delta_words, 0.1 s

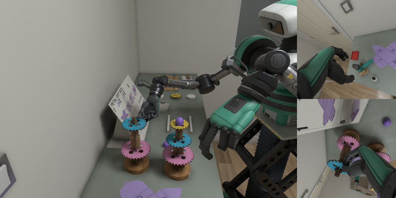R -56 516 851, -47 5 -88, 3 100 4, 0, tips 15 40 123, 22 55 124, 6 55 124, -10 43 56, -22 42 51. L 161 344 427, -1 100 2, 88 0 48, 59, tips 15 -10 124, 24 -84 126, 6 -84 126, -10 -40 66, -21 -39 60. Base. Camera 751, -1 44 90, 100 3 0

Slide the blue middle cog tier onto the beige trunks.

R down 30t500512496i499494498m500496498r500499500l500500500 L right 0 close 1t500500500i500500500m500500500r500500500l500500499 B500500500
